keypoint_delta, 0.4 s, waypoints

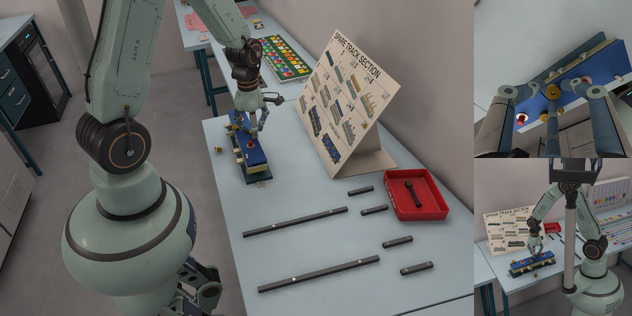R -26 588 840, 0 100 0, -81 0 -59, 30, tips 0 -23 146, 20 11 146, -21 11 147. Base. Camera 677, -8 63 77, 99 13 0

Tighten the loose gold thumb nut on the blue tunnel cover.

R500500500492500494508500506t500505500i497498500m506497499 B500500500
